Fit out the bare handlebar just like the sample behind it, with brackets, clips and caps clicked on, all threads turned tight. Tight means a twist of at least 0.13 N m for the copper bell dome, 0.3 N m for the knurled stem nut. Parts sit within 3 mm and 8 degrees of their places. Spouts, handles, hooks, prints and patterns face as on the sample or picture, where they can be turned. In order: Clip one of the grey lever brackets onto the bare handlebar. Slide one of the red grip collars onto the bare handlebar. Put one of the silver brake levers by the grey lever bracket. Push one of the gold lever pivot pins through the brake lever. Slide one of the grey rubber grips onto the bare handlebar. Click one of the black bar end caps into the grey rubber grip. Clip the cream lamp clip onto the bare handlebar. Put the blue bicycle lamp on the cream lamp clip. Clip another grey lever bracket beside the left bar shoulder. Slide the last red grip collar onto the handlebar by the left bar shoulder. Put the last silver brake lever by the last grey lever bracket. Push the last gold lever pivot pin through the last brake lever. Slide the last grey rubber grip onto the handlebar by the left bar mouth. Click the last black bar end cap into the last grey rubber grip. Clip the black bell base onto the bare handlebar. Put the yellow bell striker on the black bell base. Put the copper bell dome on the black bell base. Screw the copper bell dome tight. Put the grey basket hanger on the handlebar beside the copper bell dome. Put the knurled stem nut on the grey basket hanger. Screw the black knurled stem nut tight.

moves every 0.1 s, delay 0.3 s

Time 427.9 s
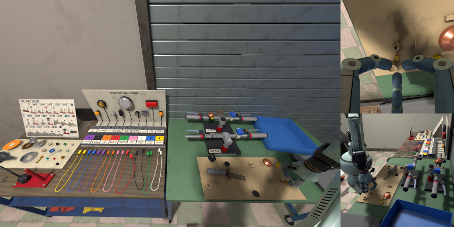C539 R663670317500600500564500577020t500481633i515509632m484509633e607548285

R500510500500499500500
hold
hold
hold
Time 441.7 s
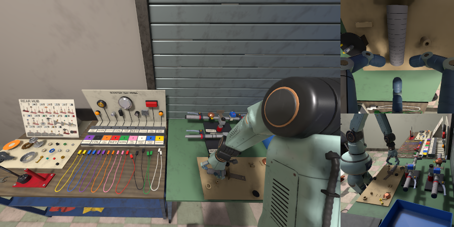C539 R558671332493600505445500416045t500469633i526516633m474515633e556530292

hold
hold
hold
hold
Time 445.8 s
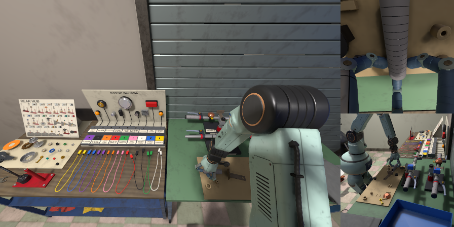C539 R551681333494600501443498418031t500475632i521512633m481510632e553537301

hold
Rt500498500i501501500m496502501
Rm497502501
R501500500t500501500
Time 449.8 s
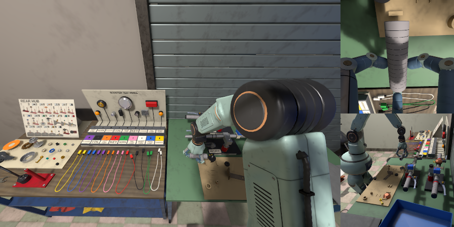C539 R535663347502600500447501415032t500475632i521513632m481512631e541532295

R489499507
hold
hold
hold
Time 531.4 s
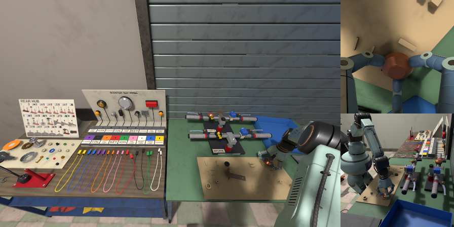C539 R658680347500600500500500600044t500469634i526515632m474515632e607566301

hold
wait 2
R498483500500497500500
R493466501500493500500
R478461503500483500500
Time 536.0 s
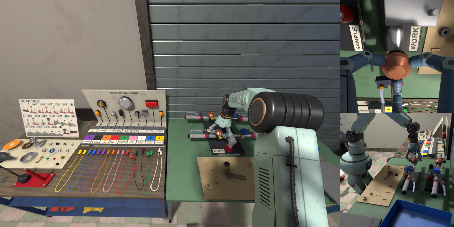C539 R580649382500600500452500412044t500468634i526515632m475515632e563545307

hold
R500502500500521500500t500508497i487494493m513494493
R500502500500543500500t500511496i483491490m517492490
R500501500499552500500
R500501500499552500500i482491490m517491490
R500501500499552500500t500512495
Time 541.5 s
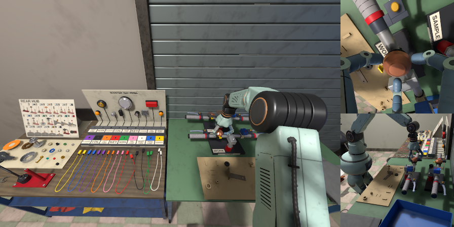C539 R581647382500600501577499563055t500465637i531518637m469518637e563544306

R499500500500448500500
R500500500500448500500
R500500500500448500500
R500500500500448500500
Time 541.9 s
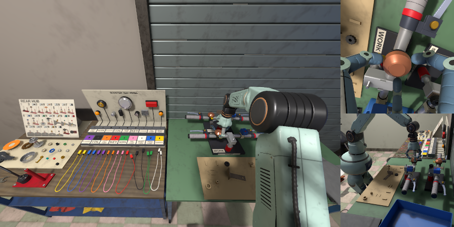C539 R580647382500600501511499599055t500465637i531518637m469518637e563544307

R500500500500448500500
R500500500500448500500
R500500500500448500500
R499500500500447500500
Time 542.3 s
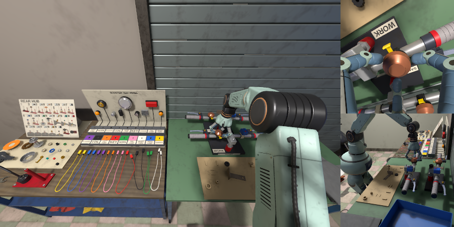C539 R580647382499600500437499578055t500465637i531518637m469518637e563544307

R499500500500447500500
R500500499500448500500
R500500499500447500500
R500500500500448500500
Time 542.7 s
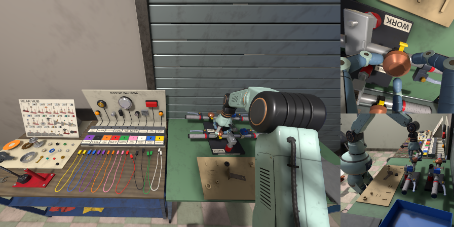C539 R580647382500600500401500511055t500465637i531518637m469518637e563545307

R500500500500448500500
R501501500500452501500
R500500500500469500500
R500500500
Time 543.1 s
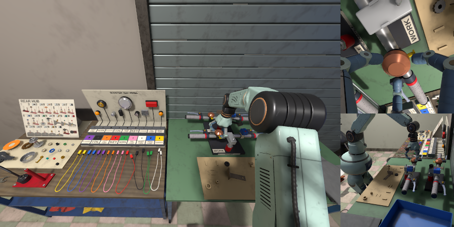C539 R580647382500600500422500437055t500465637i531518637m469518637e563544307

hold
hold
R500502500t500505496i496498496m504497496
R500503500
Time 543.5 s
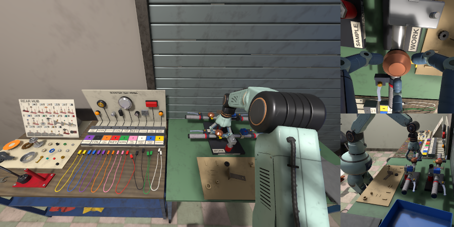C539 R580647382500600500458500409055t500465637i531518637m469518637e563544307

R500504500i496498496m504498496
R500504500500503500500t500498501i496498498m503498498
R500502499500521500500t500496503i499500500m503498499
R500501500500541500500t500498502i499500500m501499499
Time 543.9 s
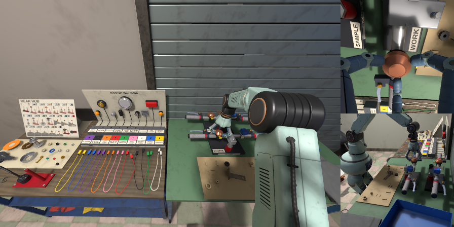C539 R580648382501600500458500409048t500468634i528516634m472516634e563545307

R500501501500551500500t500505499i493496497m507496497
R500501501500552500500t500512496i487493493m513493493
R500500500500551500500t500514494i483491490m517491490
R500500500500552500500i484491491
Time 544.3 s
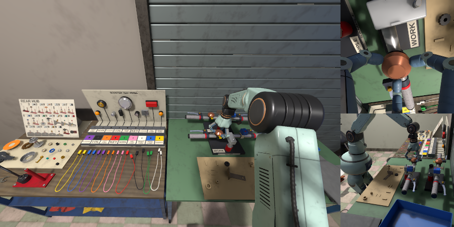C539 R580649382500600500425500434047t500466636i527515633m474515633e563545307

R500500500500552500500
R500500500500552500500t500512495
R500500500500552500500
R501500500499553500500
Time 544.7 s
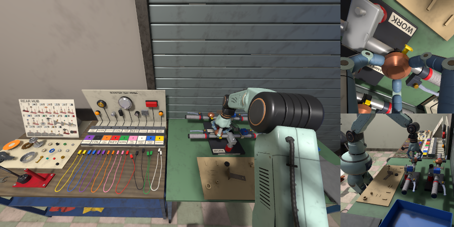C539 R580649382500600500400500506044t500468635i525515632m474514632e563545307

R501500500499551500500
R500500499500552500500
R500500499500552499500
R500500499500552500500
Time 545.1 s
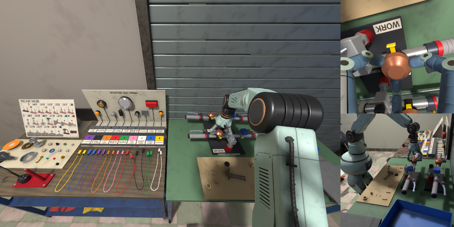C539 R580649382499600500433500574044t500468635i525515632m474514632e563545307

R500500499500552500500
R500500499500552500500
R500500499500552500500
R500500499500552500500
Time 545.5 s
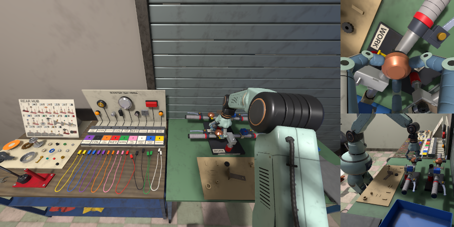C539 R580649382500600500505500600044t500468635i525515632m474514632e563545307

R500500499500552499500
R499500499500552499500i485490491m518492490
R499499499500553500500
R499499499500552500500
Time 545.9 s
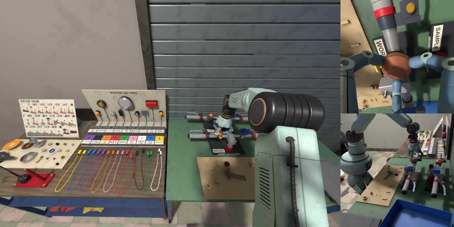C539 R581649382500600501573500568044t500468635i525515632m474514632e563545307

R499500499500552500500
R499500499500552500500
R499499499500552500500
R499499500500552500500
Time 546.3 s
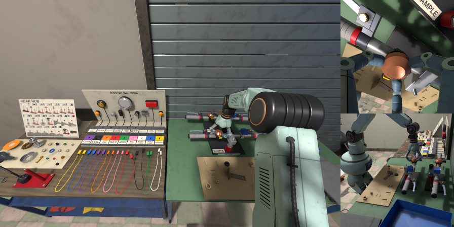C539 R581649382500600500600500506044t500468635i525515632m474514632e563545307

R499499500500551500500
R499499500500551500500
R499499500499551500500
R499499500499548500500
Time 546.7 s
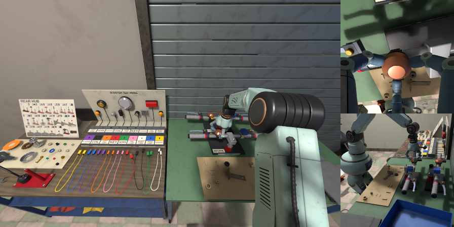C539 R581649382500600500568500427044t500468635i525515632m474514632e563545307

R499499500500531499500m518493490
R499499500500511499500
R499499500500502500500
hold
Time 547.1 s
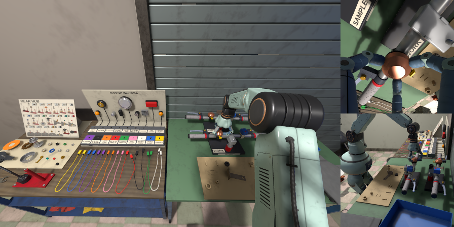C539 R580649382500600500509500400044t500468635i525515632m474514632e563545307

Rt500509496i488492493m514494493
R500498500t500503499i496497498m505498498
R500496500500496500500t500499501i501500500m499500500
R500495500500478500500t500496504i503502501m497502501
R500495500500459500500t500496505i503502503m496502503
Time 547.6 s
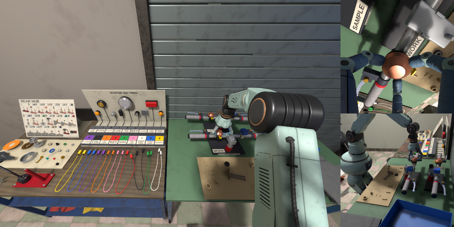C539 R580649382500600500499500400044t500468635i526515632m475515632e563545307

R501498500500450500500t500498502i504503504m495503504
R501500500500448501500t500500499
R500501500500447501500i502501502m498501502
R500500500500447500500t500500498
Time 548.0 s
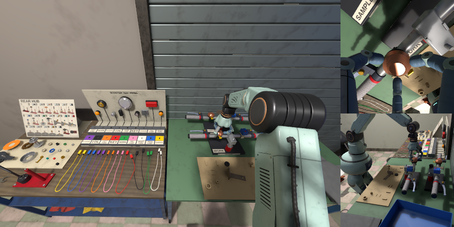C539 R580648382501600500521500402048t500466638i527516633m474515633e563544307

R500500500500447500500
R500500500500448500500
R500500501500449500500
R500500501500448501500
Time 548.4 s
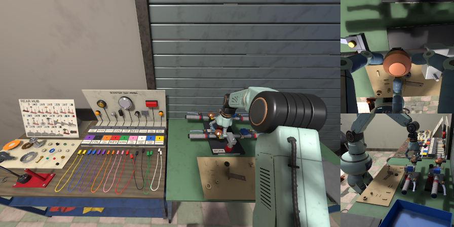C539 R580647382500600500589500454055t500465638i531518637m469518637e563544306

R500500500500449501500
R501500500500448500500
R500500500500448500500
R500500500500448500500
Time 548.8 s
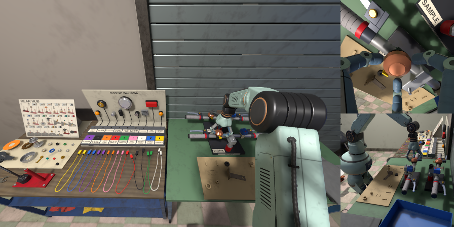C539 R580647382500600501598499520055t500465637i531518637m469518637e563544307

R500500500500448500500
R500500500500448500500
R499500500500449500500
R499500500500447500500
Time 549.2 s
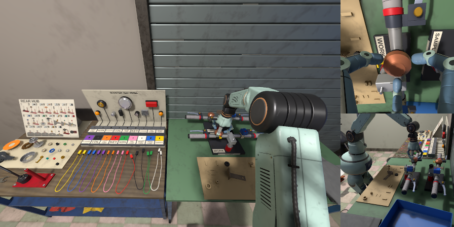C539 R581647382500600501547499588055t500465637i531518637m469518637e563544306

R500500500500448500500
R500500500499449500500
R500500500499448500500
R500500500500448501500
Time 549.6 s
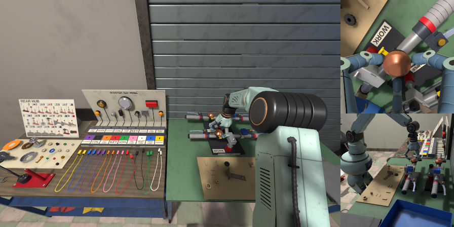C539 R580647382500600501471499596055t500465637i531518637m469518637e563544306

R500500500500448501500
R500500500500448500500
R500500500500447500500
R500500499500448500500
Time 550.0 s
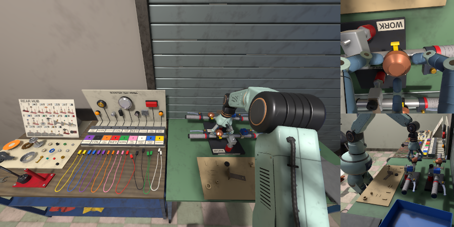C539 R580647382499600500412500547055t500465637i531518637m469518637e563545307

R500500499500448500500
R500500500500449501500
R500500500500448501500
R500500500500451500500
